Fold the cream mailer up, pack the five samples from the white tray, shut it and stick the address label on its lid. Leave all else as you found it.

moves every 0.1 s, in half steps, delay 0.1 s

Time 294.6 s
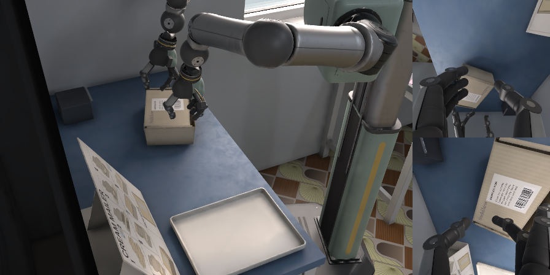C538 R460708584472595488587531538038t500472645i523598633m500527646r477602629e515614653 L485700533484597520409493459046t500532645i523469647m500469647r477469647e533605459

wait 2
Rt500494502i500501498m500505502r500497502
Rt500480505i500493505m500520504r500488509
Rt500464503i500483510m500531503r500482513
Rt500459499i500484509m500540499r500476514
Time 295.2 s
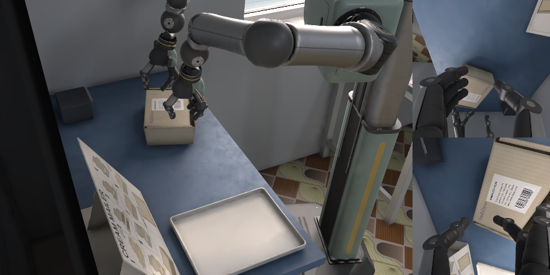C538 R460708584472595488587531538057t500462648i523592638m500538650r477596634e515614653 L484700533484597520409493459046t500532645i523469647m500469647r477469647e533605459

Ri500490505m500530497r500481510
Rt500483496i500498500m500518496
Rt500491497i500502498
Ri500504497m500503499
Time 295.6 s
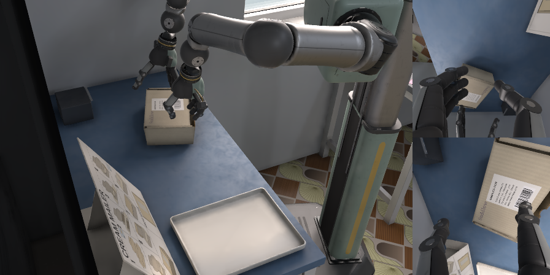C538 R460708584472595488587531538126t500429647i523574648m500572647r477575646e515614653 L484700533484597520409493459046t500532645i523469647m500469647r477469647e533605459

R499500503
R474508512500512500500i500505497
R446518522500524500500i500505497
R433526527501530502500i500505497
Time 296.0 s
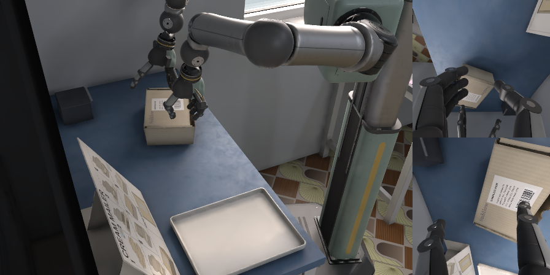C538 R456710585471595489590531532126t500425645i523573649m500574647r477575646e514616651 L485700533484597520409493459046t500532645i523469647m500469647r477469647e533605459

R431532528501530502500i500505497
R442540527501530502500i500505497
R456548524501530502500i500505497
R476540515501520502500i500505497
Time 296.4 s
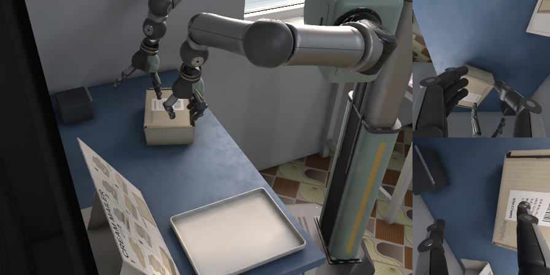C538 R442718591470595497595530511126t500424645i523573649m500574647r477574646e511623644 L484700533484597520409493459046t500532645i523469647m500469647r477469647e533605459

R492528507i500505497
R501520502i500505497
R503520501i500505496
R503512501
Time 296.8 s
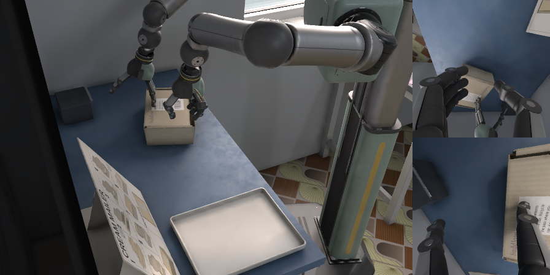C538 R440725593469595499595531506126t500424645i523573649m500574647r477575646e510627642 L485700533484597520409493459046t500532645i523469647m500469647r477469647e533605459

Ri500504497
Ri500505496
R503508501499500503500i500505495r500499500
Ri500506494
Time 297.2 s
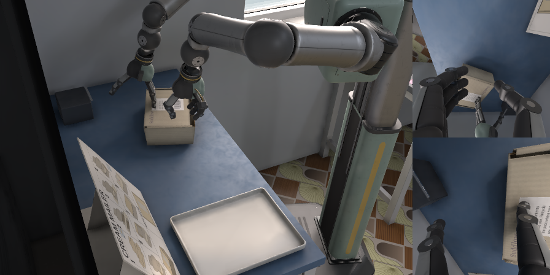C538 R440725593470595499595530506126t500424645i523573649m500574647r477575646e510627641 L485700533484597520409493459046t500532645i523469647m500469647r477469647e533605459

R504508500i500507492m500499500
Ri500504493r500499501
R504510500i500499501
R504512500i500496504m500499500r500499501
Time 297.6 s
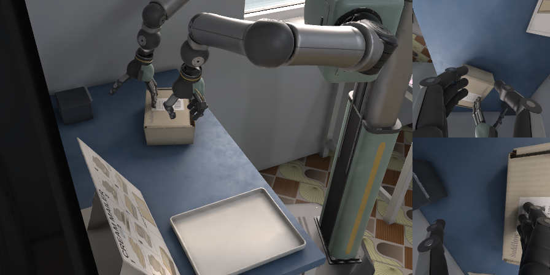C538 R440725593470596498595530505126t500424645i523578642m500574646r477574646e510627641 L485700533484597520409493459046t500532645i523469647m500469647r477469647e533605459

R509498500e501492502
R514484501i500496503
R523484501
R533494502m500501500
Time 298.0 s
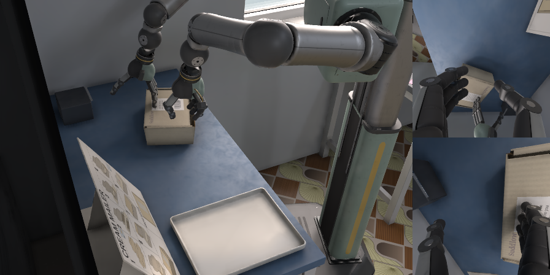C538 R441723593470595498595530505126t500424645i523575646m500573647r477573647e511624644 L484700533484597520409493459046t500532645i523469647m500469647r477469647e533605459

R527512504r500501499
R513524502500500500500
R504522500
R504516498
